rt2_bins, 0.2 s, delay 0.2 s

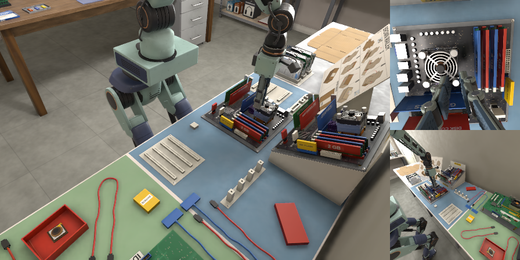R 457 89 94, 1 0 -100, 20 -98 0, 18. Base. Camera 771 -612 630, -47 55 -69, 73 68 5

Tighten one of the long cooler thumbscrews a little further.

0 128 128 128 128 128 72 254 128 128 128
